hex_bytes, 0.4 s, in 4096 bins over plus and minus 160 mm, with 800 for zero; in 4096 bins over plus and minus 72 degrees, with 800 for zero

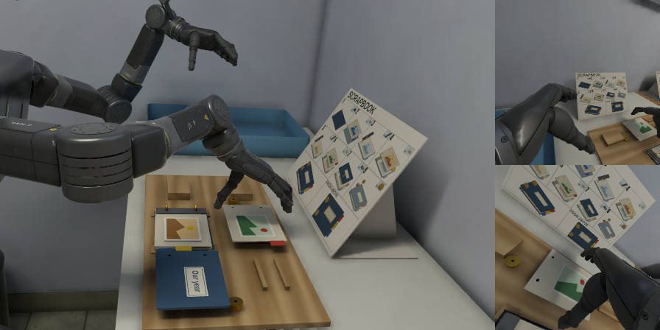R 52 451 939, 2 100 1, 99 -2 17, 96, tips 15 -24 117, 21 118 117, 4 118 118, -13 119 114, -28 116 94. L -73 230 1352, 33 66 -68, -94 28 -18, 96, tips 15 12 123, 21 -106 124, 4 -106 125, -13 -107 122, -28 -104 102. Base. Camera 521, 3 36 93, 100 -10 0

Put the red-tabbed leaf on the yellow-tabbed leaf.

80180882B800800800000800800800800800800800800800800800800800800800800800800800800800000800800800800800800800800800800800800800800800800800800
